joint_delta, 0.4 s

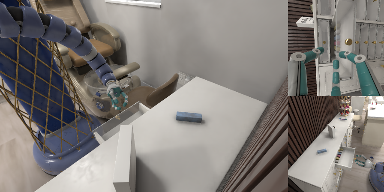R joints -24 23 -31 -12 -82 -34 0, 551 243 695, 93 -31 -19, -2 47 -88, 36, tips 0 -43 146, 15 9 146, -15 9 147. Torso joints 516. Camera 1078 -65 1217, -58 53 -62, 69 72 -4

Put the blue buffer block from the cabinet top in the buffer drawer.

R524539499543713524227501t500500499i500500500m500500500
